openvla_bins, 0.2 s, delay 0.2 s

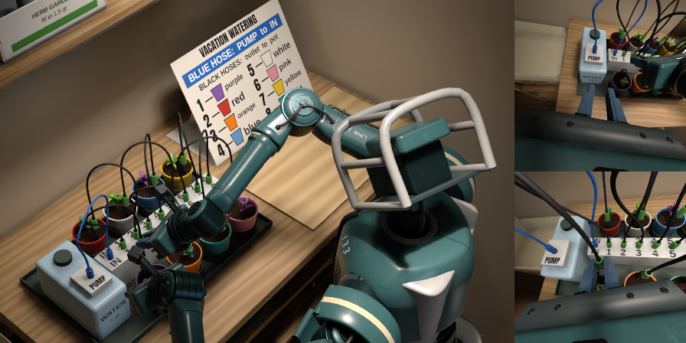R -240 148 1736, -67 26 70, 43 -62 65, 14. L -225 227 1575, -46 12 88, 76 -45 46, 22. Base. Camera 1488, 1 -72 -69

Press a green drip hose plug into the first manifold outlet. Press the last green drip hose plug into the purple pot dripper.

128 128 128 128 128 128 0 128 128 128 128 128 128 50 128 128 128
